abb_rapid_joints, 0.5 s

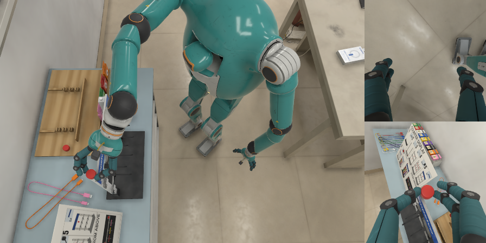R joints 115 10 -72 37 67 -64 115, 695 124 1165, 72 15 -68, 43 -86 27, 26, tips 0 -16 145, 12 31 146, -12 22 149. L joints 4 30 -70 39 -153 11 -42, 31 364 352, 1 0 -100, 2 -100 0, 126, tips 0 75 145, 12 -74 147, -12 -74 147. Torso joints 481. Base. Camera 627 401 1916, -28 -28 -92, -74 67 3
T_ROB_R: MoveAbsJ [114.9,9.6,-72.4,37.2,67.1,-64.2,114.7], vmax, fine, tool0;
T_ROB_R: g_MoveTo 25.5;
T_ROB_R: Set_thumb [0.0,-16.0,144.7];
T_ROB_R: Set_index [11.5,31.4,146.2];
T_ROB_R: Set_middle [-11.5,21.9,148.9];
T_ROB_L: MoveAbsJ [4.0,29.7,-69.9,39.4,-152.6,11.0,-41.8], vmax, fine, tool0;
T_ROB_L: g_MoveTo 126.1;
T_ROB_L: Set_thumb [0.0,75.1,145.5];
T_ROB_L: Set_index [11.5,-74.0,146.6];
T_ROB_L: Set_middle [-11.5,-74.0,146.6];
Set_torso [481.4];
Set_base [0.0,0.0,0.0];

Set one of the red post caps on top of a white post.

T_ROB_R: MoveAbsJ [114.9,9.6,-72.4,37.1,67.1,-64.2,114.6], vmax, fine, tool0;
T_ROB_R: g_MoveTo 36.7;
T_ROB_R: Set_thumb [0.0,-25.8,144.8];
T_ROB_R: Set_index [11.5,31.1,146.1];
T_ROB_R: Set_middle [-11.5,27.0,147.9];
T_ROB_L: MoveAbsJ [4.0,29.7,-70.0,39.4,-152.5,11.0,-41.8], vmax, fine, tool0;
Set_base [-0.1,-0.2,0.0];
